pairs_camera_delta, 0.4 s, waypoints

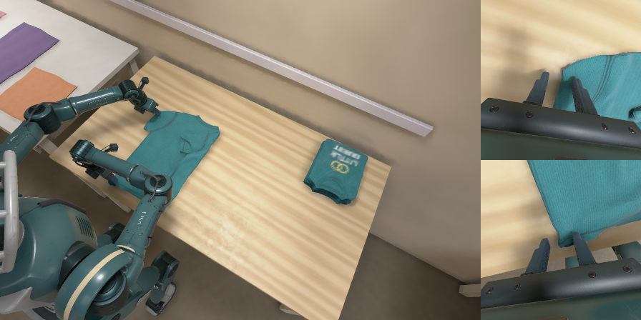R -523 70 1088, 2 48 88, 85 45 -26, 40. L -398 -224 1245, 15 22 96, 88 41 -24, 40. Base. Camera 1844, 3 -46 -89

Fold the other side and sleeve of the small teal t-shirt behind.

R: position x=-1 y=+8 z=+15 rotation rx=+0.1 ry=+0.0 rz=+0.0 | L: position x=+1 y=+6 z=+13 rotation rx=+0.1 ry=+0.0 rz=+0.0 | base forward=+0 left=+0 turn_left=+0.0
